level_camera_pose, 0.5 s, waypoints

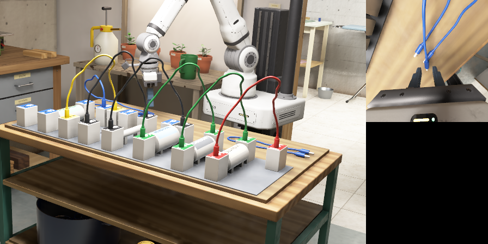R -95 494 1951, 8 100 1, -14 0 99, 28. Base. Camera 1424, 2 28 96, 100 -6 0
R476623738508600501486500599028 B500500500

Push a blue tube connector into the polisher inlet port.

R476633737512599500492501600028
